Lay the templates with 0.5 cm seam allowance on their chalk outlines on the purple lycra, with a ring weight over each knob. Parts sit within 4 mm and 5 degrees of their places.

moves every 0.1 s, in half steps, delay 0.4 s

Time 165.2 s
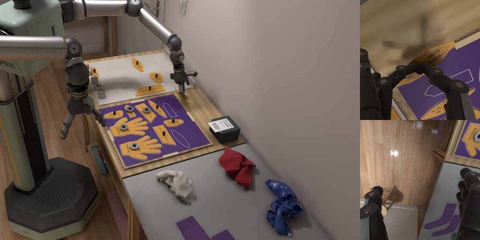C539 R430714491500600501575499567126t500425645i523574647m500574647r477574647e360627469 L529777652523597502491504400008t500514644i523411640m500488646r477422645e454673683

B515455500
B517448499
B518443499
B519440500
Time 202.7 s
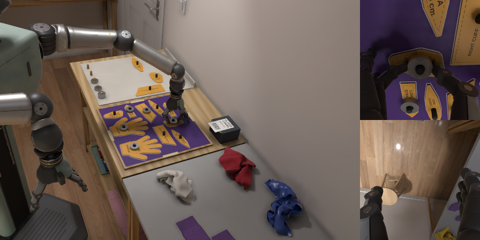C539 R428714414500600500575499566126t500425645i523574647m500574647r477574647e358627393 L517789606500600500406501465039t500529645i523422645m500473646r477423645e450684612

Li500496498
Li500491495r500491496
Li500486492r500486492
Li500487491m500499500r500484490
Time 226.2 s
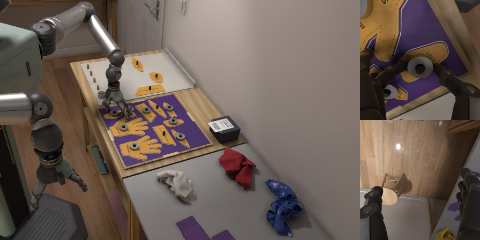C539 R428714414500600500575499566126t500425645i523574647m500574647r477574647e358627393 L438789613500600500404500526047t500534645i523416642m500469646r477415642e398675658

L498490499t500504500i500497497m500496500
L498472499t500507500m500493500
L492458507r500499499
L485452519
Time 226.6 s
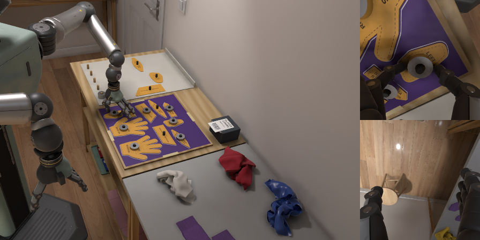C539 R428714414500600500575499566126t500425645i523574647m500574647r477574647e358627393 L438789613500600500404500526048t500534645i523401632m500468646r477399631e398675658

L471456543501504498500i500499500e428496515
L454466575503508499500e395498515
L439480597500508500500
L434492605500508500500
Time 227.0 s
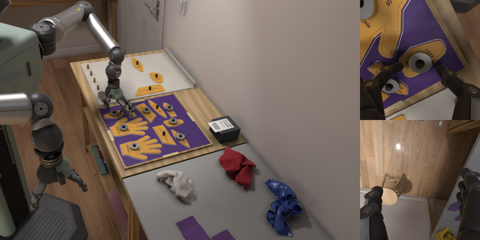C539 R429714414500600500575499566126t500425645i523574647m500574647r477574647e358627393 L438784614500600500404500526058t500538645i523398629m500462647r477398630e394674659

L436502602502510501500
L444506592500508500500e421486490
L456512571500506500500e439496491
L467518550
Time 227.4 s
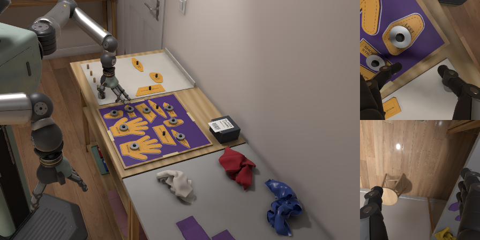C539 R428713414500600500575499566126t500425645i523574647m500574647r477574647e358627393 L429777629501600500405501531062t500540645i523397629m500461646r477399630e372673662

L482518529
L491508511
hold
hold
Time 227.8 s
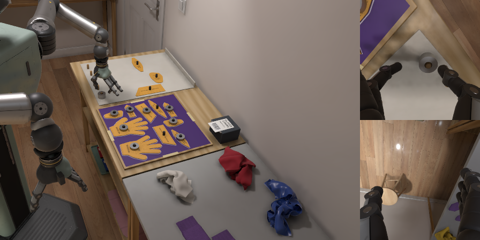C539 R428714414500600500575499566126t500425645i523574647m500574647r477574647e358627393 L417778649500600500407500536062t500540645i523397629m500461646r477399630e354670661

hold
L497510498t500497500m500503500
L498524499t500495500m500505500
L500528500m500505500
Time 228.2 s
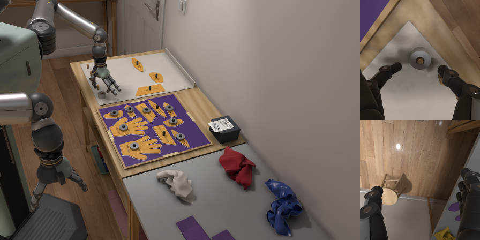C539 R428714414500600500575499566126t500425645i523574647m500574647r477574647e358627393 L414781653500600500407500537062t500540645i523397629m500461646r477399630e353670660

L500526500t500495500m500505500
L497518498t500495500m500505500
L497510498t500495500m500505500
Lt500495500m500505500
